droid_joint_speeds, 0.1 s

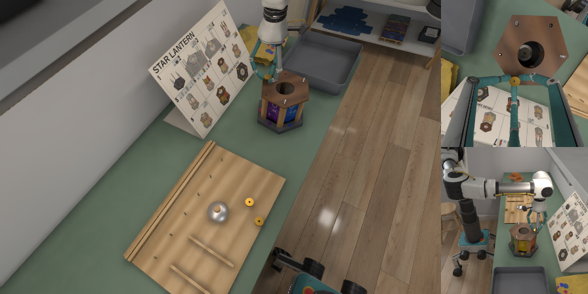R joints 81 73 -80 76 -93 88 100, 525 -516 150, -1 0 -100, 12 99 0, 19, tips 0 -15 198, 13 9 199, -14 7 199. Torso joints 371. Base. Camera 312 67 706, 33 -41 -85, -86 -51 -8

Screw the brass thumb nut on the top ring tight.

[0.00, 0.00, 0.00, 0.00, 0.00, 0.00, 0.00, 0.98, -0.010, -0.089, 0.038, 0.141, 0.049, 0.070, -0.083, 0.105, 0.061, 0.000, 0.000, 0.000, 0.00]
